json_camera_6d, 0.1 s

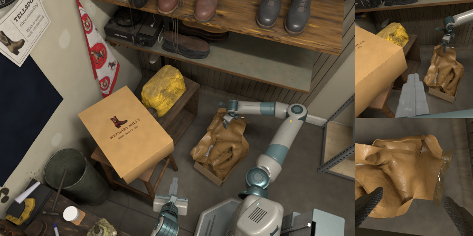R 372 13 1734, 19 30 94, 68 -73 10, 128. L -10 276 1112, 11 -42 90, 99 10 -7, 0. Camera 2000, -2 -49 -87
{"right": {"position": [0.372, 0.013, 1.734], "rotation": [-0.712, -0.615, 0.340, 0.676, -0.730, 0.096], "gripper": 0.128}, "left": {"position": [-0.010, 0.276, 1.112], "rotation": [0.063, -0.901, -0.429, 0.992, 0.104, -0.072], "gripper": 0.000}}

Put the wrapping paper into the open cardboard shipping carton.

{"right": {"position": [0.380, 0.001, 1.736], "rotation": [-0.709, -0.619, 0.338, 0.677, -0.731, 0.083], "gripper": 0.128}, "left": {"position": [-0.010, 0.276, 1.112], "rotation": [0.064, -0.900, -0.431, 0.992, 0.105, -0.071], "gripper": 0.000}}
